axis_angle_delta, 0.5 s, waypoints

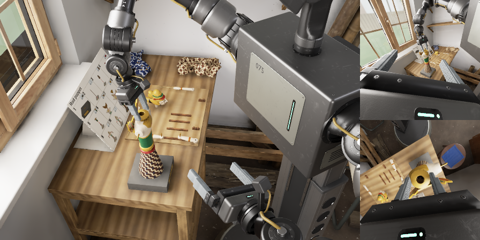R 385 -359 1097, -17 18 -97, 77 64 -1, 48. L 379 128 1304, 7 -100 -7, -92 -4 -39, 110. Base. Camera 641 552 1941, -29 -66 -69, -90 44 -5

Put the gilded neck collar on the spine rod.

right position: 0.0 0.0 -1.5; rotation: 0.22 -0.97 -0.11 0.1; gripper: 3.8
left position: 0.0 0.0 0.0
base: 0.0 0.0 0.0
